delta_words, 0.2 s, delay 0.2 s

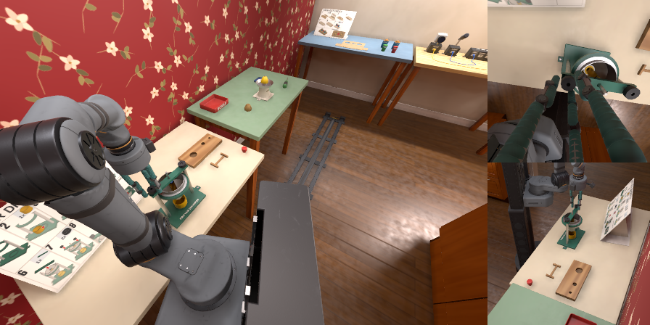R -321 535 359, 1 100 0, -36 0 93, 39. Base. Camera 755, 0 74 67, 100 0 0

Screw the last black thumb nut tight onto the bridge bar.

R right 0 tipnear 1 ccw 49 B500500500
